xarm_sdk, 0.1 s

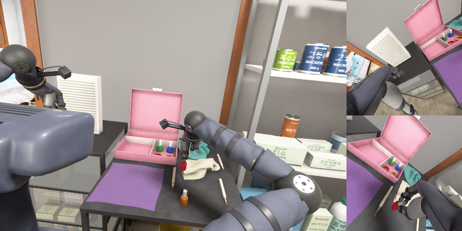R 510 -318 137, 0 0 -100, 99 -14 0, 6, tips 16 35 125, 24 56 125, 6 57 126, -10 42 56, -22 42 51. L 482 147 287, 0 0 -100, -100 0 0, 96, tips 15 12 123, 21 -106 124, 4 -106 125, -13 -107 122, -28 -104 102. Base. Camera -154 -187 545, 94 -10 -33, -7 -99 9
right.set_servo_cartesian([510.3, -318.3, 137.1, -179.9, 0.0, 81.8])
right.set_gripper_position(57)
right.move_thumb(15.6, 35.2, 124.6)
right.move_index(24.3, 56.0, 125.3)
right.move_middle(5.9, 57.2, 125.5)
right.move_ring(-9.8, 41.8, 56.4)
right.move_little(-22.0, 41.8, 51.4)
left.set_servo_cartesian([482.0, 146.7, 287.5, 180.0, 0.0, -90.0])
left.set_gripper_position(850)
left.move_thumb(15.1, 12.0, 123.1)
left.move_index(21.1, -105.6, 124.2)
left.move_middle(4.0, -106.2, 125.3)
left.move_ring(-12.5, -106.9, 121.5)
left.move_little(-28.1, -104.4, 102.2)
base.move(0.0, 0.0, 0.0)

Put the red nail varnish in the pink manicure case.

right.set_servo_cartesian([552.6, -296.7, 137.2, -180.0, -0.1, 81.7])
right.set_gripper_position(0)
right.move_thumb(16.4, 47.1, 121.0)
right.move_index(23.1, 51.0, 123.6)
right.move_middle(5.7, 50.4, 122.5)
right.move_ring(-9.9, 42.6, 55.5)
right.move_little(-21.9, 41.7, 50.5)
left.set_servo_cartesian([482.5, 146.8, 287.3, 179.9, 0.0, -90.0])
